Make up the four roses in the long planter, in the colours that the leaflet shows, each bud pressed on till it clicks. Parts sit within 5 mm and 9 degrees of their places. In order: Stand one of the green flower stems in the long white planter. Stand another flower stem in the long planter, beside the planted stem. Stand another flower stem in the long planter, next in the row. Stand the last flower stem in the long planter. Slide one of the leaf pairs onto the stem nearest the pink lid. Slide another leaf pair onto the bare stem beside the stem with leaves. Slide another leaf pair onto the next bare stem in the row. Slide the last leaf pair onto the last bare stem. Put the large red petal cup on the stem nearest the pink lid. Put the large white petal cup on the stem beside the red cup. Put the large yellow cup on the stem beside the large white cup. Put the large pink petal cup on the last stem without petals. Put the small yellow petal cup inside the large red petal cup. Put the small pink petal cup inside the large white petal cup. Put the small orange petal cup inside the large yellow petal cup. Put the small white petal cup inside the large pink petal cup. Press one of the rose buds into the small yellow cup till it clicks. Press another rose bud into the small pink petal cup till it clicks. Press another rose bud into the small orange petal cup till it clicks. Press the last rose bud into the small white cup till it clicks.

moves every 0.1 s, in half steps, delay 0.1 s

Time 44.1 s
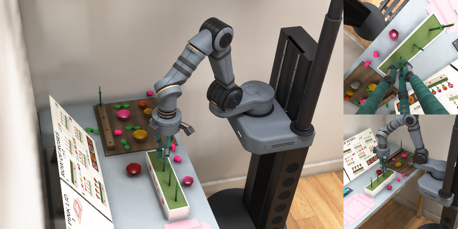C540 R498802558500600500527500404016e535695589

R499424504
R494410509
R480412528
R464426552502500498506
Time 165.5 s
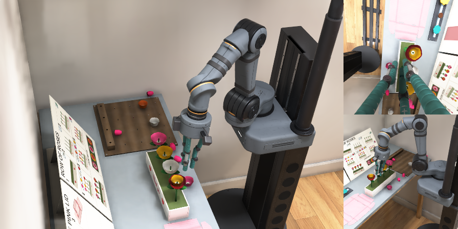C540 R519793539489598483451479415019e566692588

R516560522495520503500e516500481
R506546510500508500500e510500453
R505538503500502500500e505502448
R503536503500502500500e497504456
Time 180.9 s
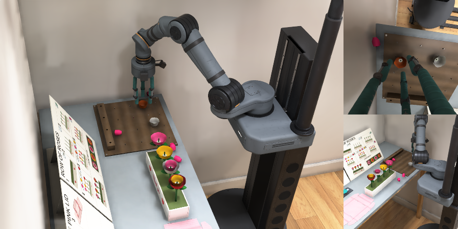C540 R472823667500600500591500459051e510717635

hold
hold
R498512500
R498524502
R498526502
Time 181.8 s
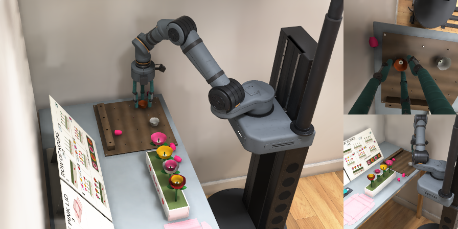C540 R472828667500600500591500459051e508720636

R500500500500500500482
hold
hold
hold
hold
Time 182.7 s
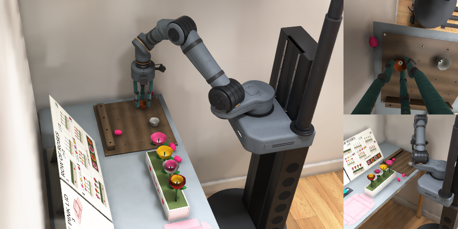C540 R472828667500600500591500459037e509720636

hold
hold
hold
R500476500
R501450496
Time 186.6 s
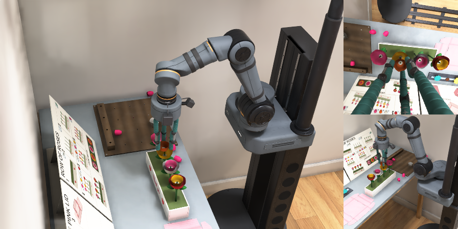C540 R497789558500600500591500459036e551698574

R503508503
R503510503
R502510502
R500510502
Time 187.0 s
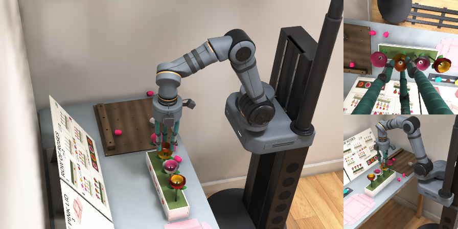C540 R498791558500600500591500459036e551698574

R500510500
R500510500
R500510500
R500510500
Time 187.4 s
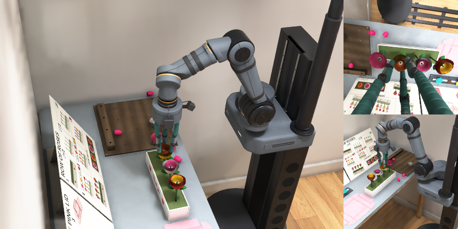C540 R498793558500600500591500459036e550698574

R500510500
R500508500
hold
hold
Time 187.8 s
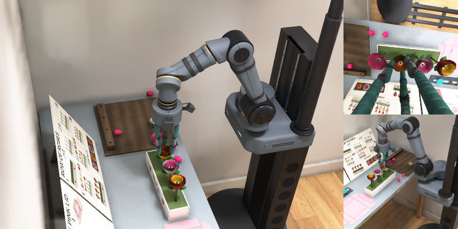C540 R498795558500600500591500459036e550698574

hold
R500500500500500500510
R500500500500500500508
hold
hold
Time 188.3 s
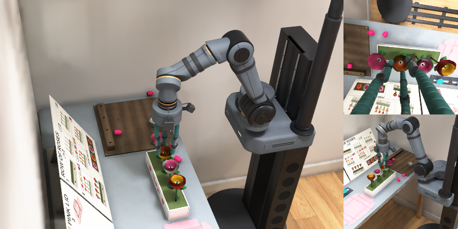C540 R498795558500600500591500459045e550698574

hold
hold
R500478502
R500456510500500500506
R493462550
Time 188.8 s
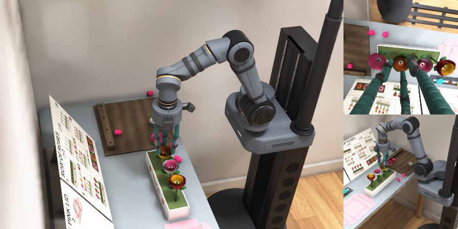C540 R498790559500600500591500459046e551697575

R486484593
R480504619
R481514627
R482520629500500498500
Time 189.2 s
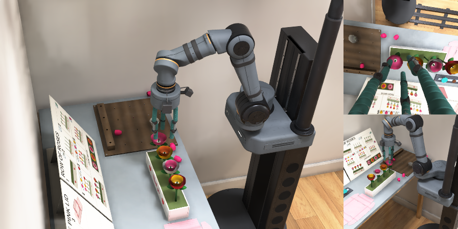C540 R495789579499600500591500459051e550695584

R482522629
R480522629e462510545
R481522627
R483526625
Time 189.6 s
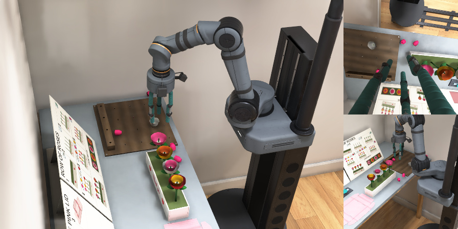C540 R490794606500600499591499459051e541697594

R482536621
R484554603
R487568581
R492578554502500500500
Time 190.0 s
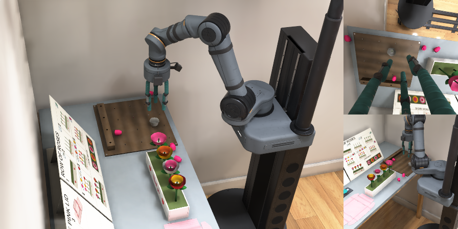C540 R487803631500600499591499459051e530701608

R495580534
R497572516
R499556504
R500538498
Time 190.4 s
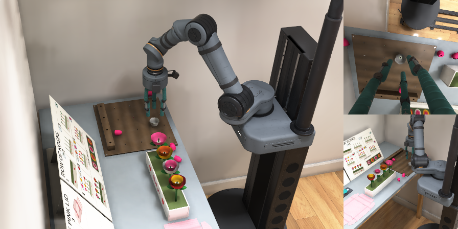C540 R486819638501600500591499459051e522708614

R498522498
R498510498
hold
hold
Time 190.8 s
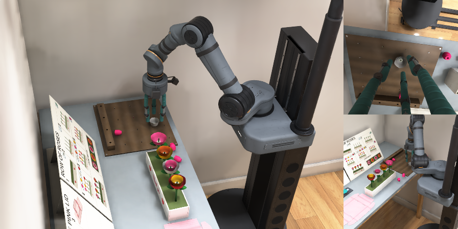C540 R486824637500600500591500459051e521709615

hold
hold
R500512500
R500524500
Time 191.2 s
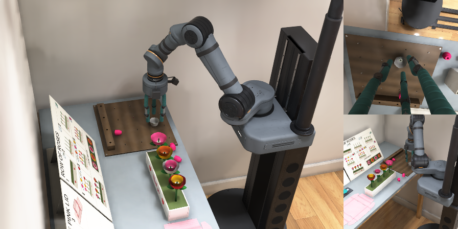C540 R486825637500600500591500459051e521709615

R500524500
R500516500
R502508500
R500504500
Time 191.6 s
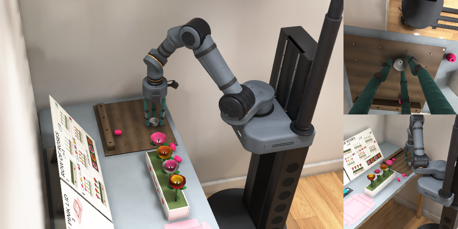C540 R486828637500600500591500459051e519711616

hold
R500500500500500500482
hold
hold
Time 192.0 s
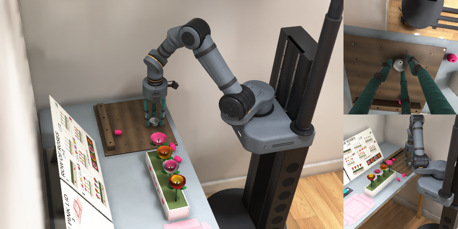C540 R486828637500600500591500459041e519711616

hold
hold
hold
R500500500500500500494
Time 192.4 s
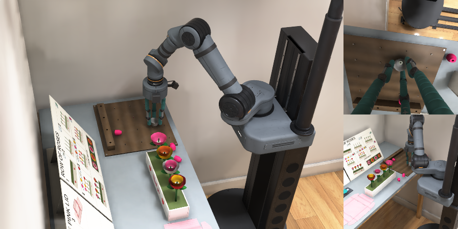C540 R486828637500600500591500459037e519711616

hold
hold
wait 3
R500478500
R500452498
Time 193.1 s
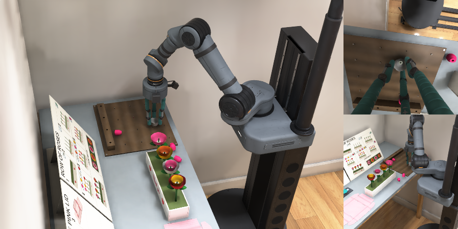C540 R486828637500600500591500459036e520710615

R500426492
R500414480
R502414451
R504422423
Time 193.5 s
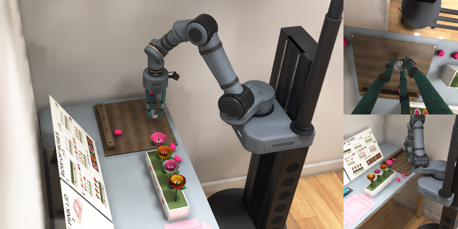C540 R486812634500600501591501459036e528702608

R506434399
R506446387
R505450382e544492438
R505450382
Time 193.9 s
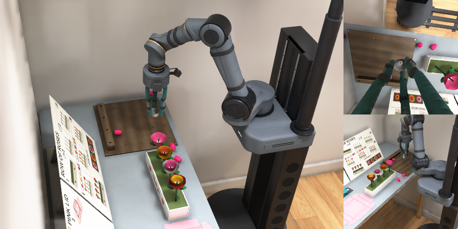C540 R487798612500600501591500459036e539698594

R507450381
R505452382
R503456392
R505464403
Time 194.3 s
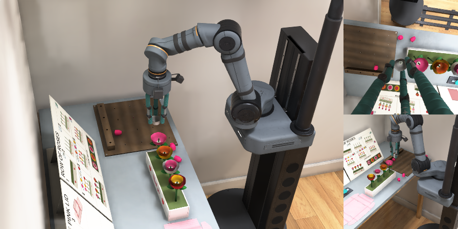C540 R489787587500600501591500459036e545697585

R503488429498500502500
R501510455
R500520480
R499520494
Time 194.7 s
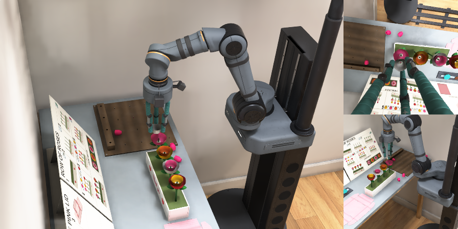C540 R489785574500600500591500459036e546697581

R500512500500500500500
hold
hold
hold
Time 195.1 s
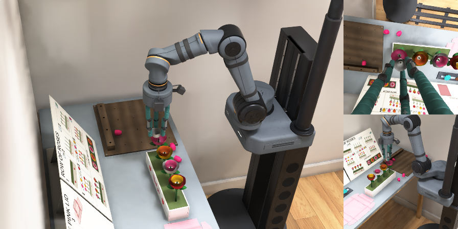C540 R489788574500600500591500459036e545697581

hold
R502502502
R503504503
R505504505
R507504506
R507506506
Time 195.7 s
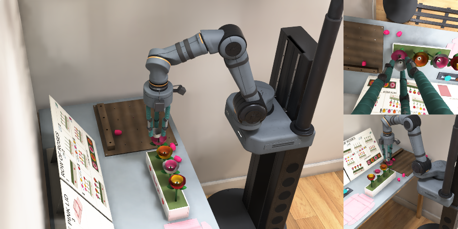C540 R490788574500600500591500459036e546697581

R505508505
R505508505
R505508505
R503508503
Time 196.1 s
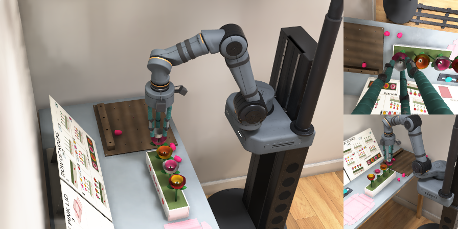C540 R491790576500600500591500459036e547697581

R502508500
R500510500
R500512502
R500510500
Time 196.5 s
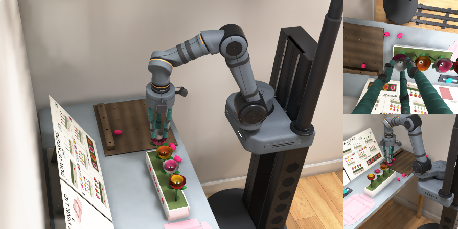C540 R492792576500600500591500459036e546697581

R500510500
R500510500
R500510500
R500508500
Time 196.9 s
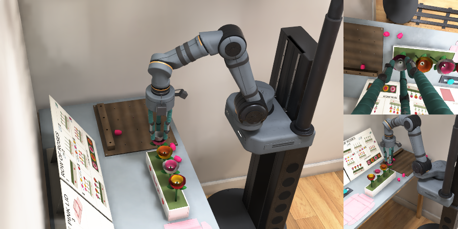C540 R492794576500600500591500459036e545698581

hold
hold
hold
R500500500500500500510
R500500500500500500509
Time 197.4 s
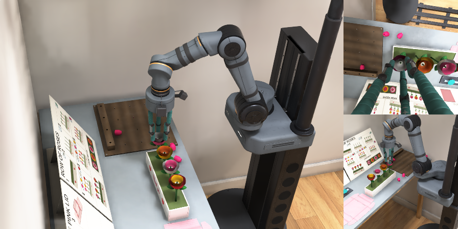C540 R492795576500600500591500459036e545698581

hold
hold
hold
hold
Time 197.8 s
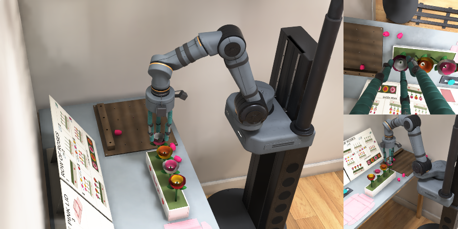C540 R492795576500600500591500459045e545698581

hold
R500478500500498500500
R502458500
R502468500
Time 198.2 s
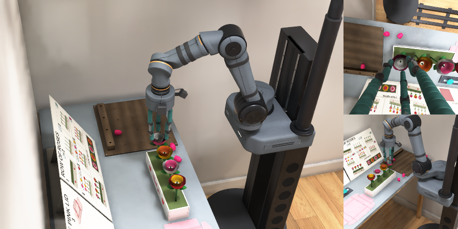C540 R492791576500600500592500460045e547697581

R500490500e496492507
R498500500e491490512
Re492492517
Re492494517
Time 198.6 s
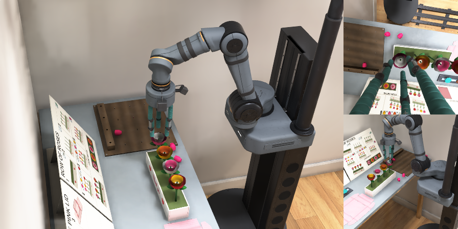C540 R492789576500600500592500460045e546695584

Re492494519
Re491494521
Re491494523
Re491496525
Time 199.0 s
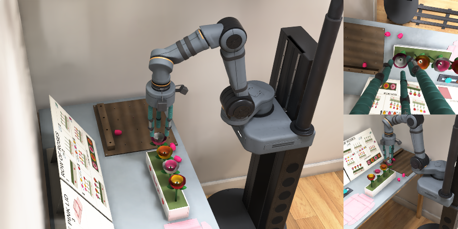C540 R492789576500600500592500460045e545694588

Re490498527
Re490498527
Re488498526
Re488498528
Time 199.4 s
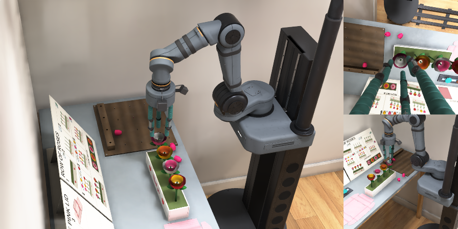C540 R492789576500600501592500460045e543693593

R500500500e487500530
Re487500530
Re486500528
Re486500528
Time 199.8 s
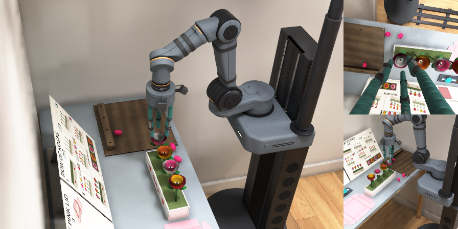C540 R492789576500600501592500460045e541693599

Re484500527
Re484502527
Re484502527
Re484502527
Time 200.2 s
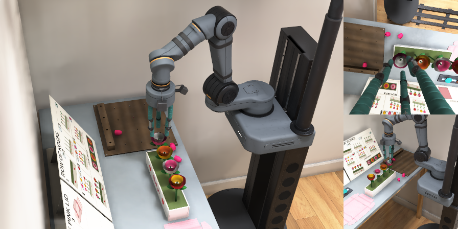C540 R492789576500600501592500460045e537693605

Re484502525
Re485504523
Re485504521
Re485504521
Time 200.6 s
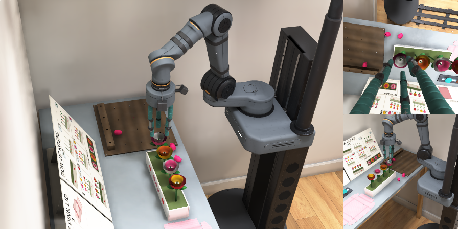C540 R492789576500600501592500460045e534694610

R504494501505484497493
R511482504511460494500
R520480504519440490500
R523490507523430489500
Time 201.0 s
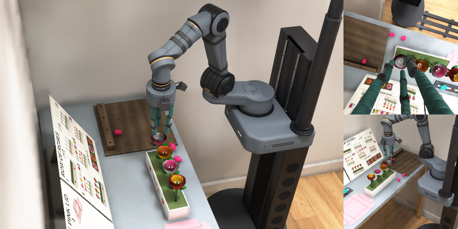C540 R495786577503599511600498492038e533694609

R521500509525428489500
R521504509525428487500
R521504509525428487500
R521502509525426489500
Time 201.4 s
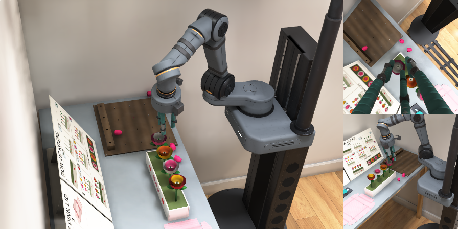C540 R499787579501596528592488537038e532696601

R521502509525426489500
R519502506525428489500
R519502506525428489500
R519502506525428487500
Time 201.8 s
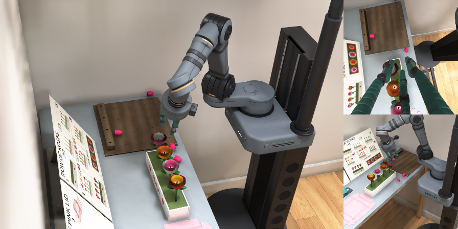C540 R503787581489590542558471576038e536695596

R519502506525428487500
R519502506525430489500
R519502506525428489500
R518502504525428489500
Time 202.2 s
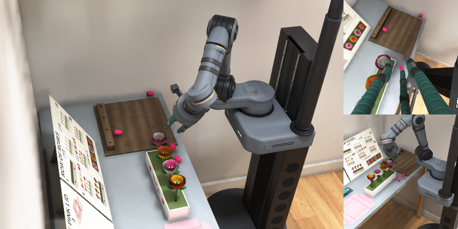C540 R507788582471583548508453588038e542695595

R518508504523430487500
R518516502523430487500
R520530504525428489500
R520546502523428489500e517504498
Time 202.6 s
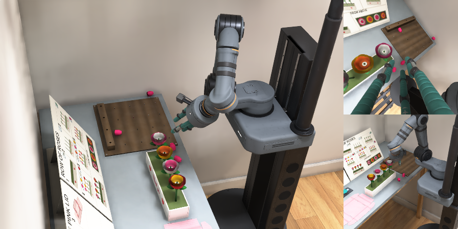C540 R512793583450577540454438564038e547694595

R518564502521438488500e514514481
R514580503517452489500
R510588502510468490500
R508588500506480493500
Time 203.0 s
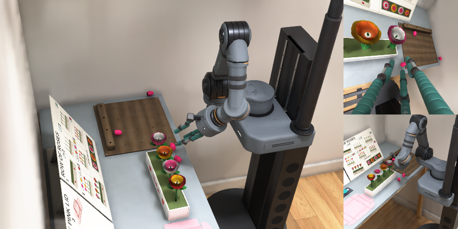C540 R514808584443576531435435539038e551699586

R506578501503490495500
R503562503e506548483
R502544498e498540508
R502528502497500497500e499522504
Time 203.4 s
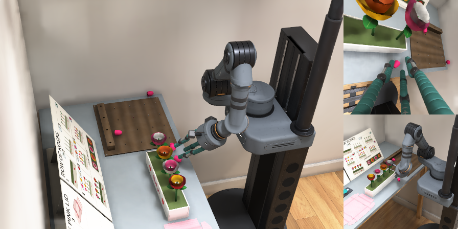C540 R514821584442576531433435534038e554709577

R500516498e497506503
Re497504503
hold
hold
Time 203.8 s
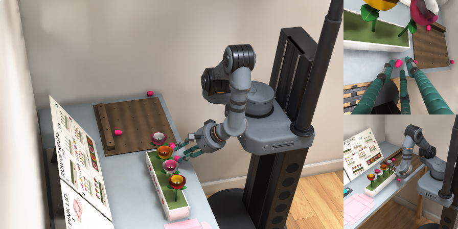C540 R515824584443577529432436535038e554710577

hold
hold
R494510507500504500500e495510505
R489518514500506500500e490520506
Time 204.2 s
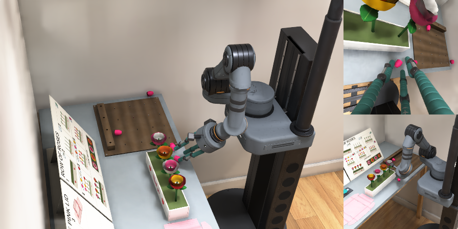C540 R514824584443577530432436536038e554711578

R486524515500506500500
R487524512
R486522509
R486520509
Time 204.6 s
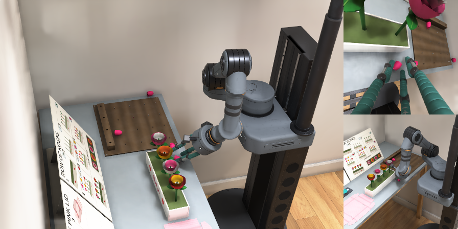C540 R511829587444576532433436537038e551716577

R488516508
R493510505
R498504502
R498502502
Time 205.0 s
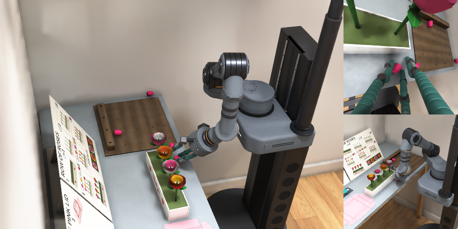C540 R509832588444577532433436537038e550718576

R498500500500500500487
hold
hold
hold
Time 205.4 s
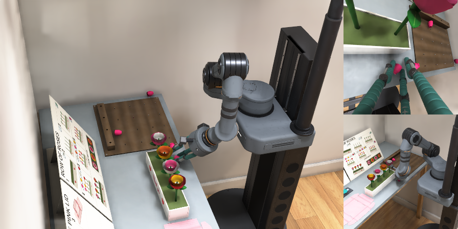C540 R509832588444577532433436537028e550718576

hold
hold
R501482506
R501460513500502500500
R498448520496510499500e489454553
